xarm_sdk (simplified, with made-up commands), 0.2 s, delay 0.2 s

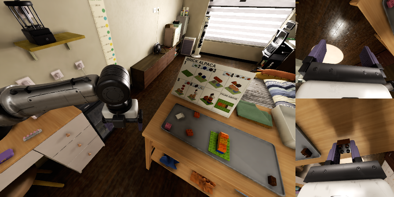R 248 -668 53, 0 0 -100, -58 -82 0, 30. L 442 78 252, 0 0 -100, 0 -100 0, 94. Base. Camera 242 0 571, 72 0 -69, 0 -100 0
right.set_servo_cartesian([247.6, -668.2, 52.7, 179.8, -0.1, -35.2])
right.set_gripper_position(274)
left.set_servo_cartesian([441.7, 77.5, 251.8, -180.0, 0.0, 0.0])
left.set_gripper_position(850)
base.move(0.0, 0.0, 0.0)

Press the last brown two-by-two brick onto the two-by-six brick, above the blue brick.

right.set_servo_cartesian([299.3, -587.6, 104.0, 179.9, -0.1, -33.9])
right.set_gripper_position(166)
left.set_servo_cartesian([442.0, 77.6, 252.2, -180.0, 0.0, 0.0])
